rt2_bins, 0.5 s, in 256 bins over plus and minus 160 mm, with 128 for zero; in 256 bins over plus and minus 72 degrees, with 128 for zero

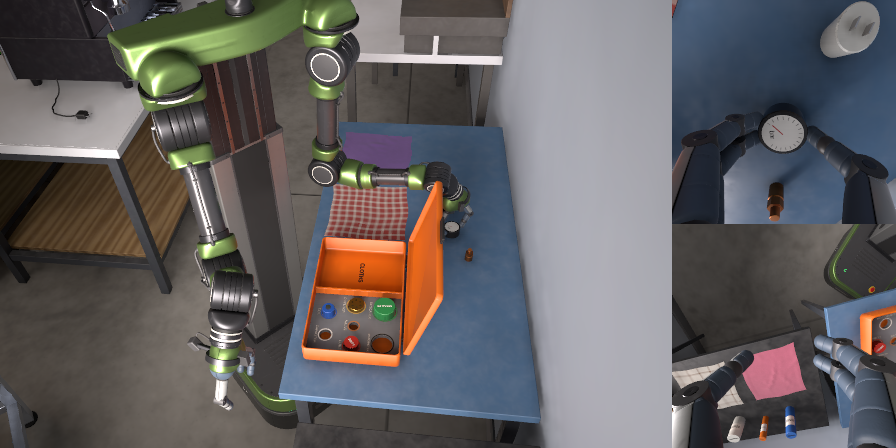R 562 -420 281, 0 0 -100, -57 82 0, 66, tips 0 -42 145, 12 41 147, -12 40 146. L 365 450 30, 0 0 -100, 34 94 0, 45, tips 0 31 145, 12 -31 146, -12 -31 147. Base. Camera 1193 -591 1334, -58 41 -70, 61 79 -5

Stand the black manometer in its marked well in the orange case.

0 128 128 128 128 128 128 122 128 128 128 128 128 128 128 128 128 93 83 201 115 133 106 195 128 128 128 128 128 128 128 128 128 128 128 128
